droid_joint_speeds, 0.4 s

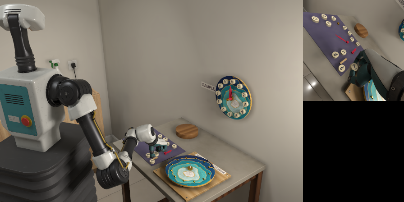R joints -18 29 113 10 -59 31, 363 -369 854, 0 1 -100, 97 -25 0, 12, tips 18 28 107, 17 65 108, 7 45 62, -10 42 56, -22 42 51. Torso joints 440. Base. Camera -821 -797 1729, 85 32 -41, 34 -94 -4

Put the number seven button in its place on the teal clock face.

[-0.04, -0.05, 0.03, -0.64, -0.66, 1.39, 1.00, 0.000, 0.000, 0.000, 0.000, 0.000, 0.000, 0.000, 0.000, 0.000, 0.000, 0.000, 0.000, 0.000, 0.000, 0.000, 0.000, 0.000, 0.000, 0.000]
